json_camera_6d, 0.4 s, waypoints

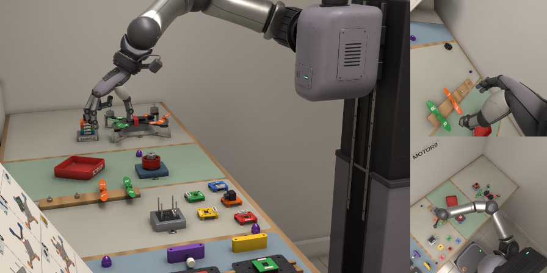R -204 -36 1191, 8 92 38, -93 21 -30, 63, tips 12 1 104, 20 77 105, 5 78 105, -8 34 55. Base. Camera 523, -1 -95 -31
{"arm": {"position": [-0.204, -0.036, 1.191], "rotation": [0.356, 0.332, -0.874, -0.931, 0.208, -0.301], "gripper": 0.063, "thumb": [0.012, 0.001, 0.104], "index": [0.020, 0.077, 0.105], "middle": [0.005, 0.078, 0.105], "ring": [-0.008, 0.034, 0.055]}, "base": [0.000, 0.000, 0.000]}

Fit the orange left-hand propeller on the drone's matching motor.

{"arm": {"position": [-0.235, -0.048, 1.193], "rotation": [0.221, 0.304, -0.927, -0.975, 0.076, -0.207], "gripper": 0.064, "thumb": [0.012, 0.001, 0.104], "index": [0.020, 0.077, 0.105], "middle": [0.005, 0.078, 0.105], "ring": [-0.008, 0.034, 0.055]}, "base": [0.000, 0.000, 0.000]}
